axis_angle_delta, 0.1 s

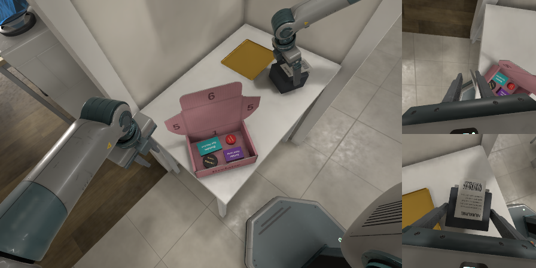R 615 -329 864, -10 -33 -94, -96 29 0, 127. L 579 340 983, 9 -4 -99, 40 -91 8, 40. Base. Camera 267 304 1539, 44 -21 -88, -58 -81 -10

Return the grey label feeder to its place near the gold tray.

right position: 0.0 0.0 -1.0; gripper: 9.1
left position: -0.1 0.0 0.0
base: 0.0 0.0 0.0
